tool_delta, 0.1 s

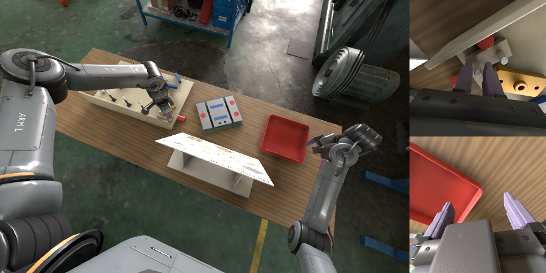R 475 650 168, 0 100 0, 36 0 -93, 94. L -195 720 403, -1 100 0, -50 -1 86, 22. Base. Camera 776, 0 93 36, 100 0 0

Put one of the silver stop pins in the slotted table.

R500500500 L500500500500500500478
